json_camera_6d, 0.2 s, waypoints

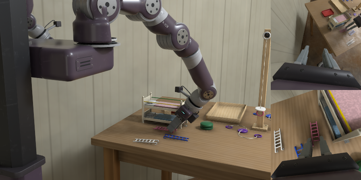R 154 151 1375, -51 69 51, 55 -19 81, 27. L -302 -122 1429, 54 67 50, 48 24 -84, 48. Base. Camera 480, 0 -97 -22
{"right": {"position": [0.154, 0.151, 1.375], "rotation": [-0.657, -0.698, 0.284, 0.553, -0.191, 0.811], "gripper": 0.027}, "left": {"position": [-0.302, -0.122, 1.429], "rotation": [0.689, -0.700, 0.190, 0.481, 0.244, -0.842], "gripper": 0.048}, "base": [0.000, 0.000, 0.000]}

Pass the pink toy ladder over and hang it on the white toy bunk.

{"right": {"position": [0.149, 0.124, 1.366], "rotation": [-0.657, -0.696, 0.289, 0.552, -0.183, 0.813], "gripper": 0.022}, "left": {"position": [-0.275, -0.112, 1.422], "rotation": [0.731, -0.671, 0.126, 0.400, 0.270, -0.876], "gripper": 0.048}, "base": [0.000, 0.000, 0.001]}
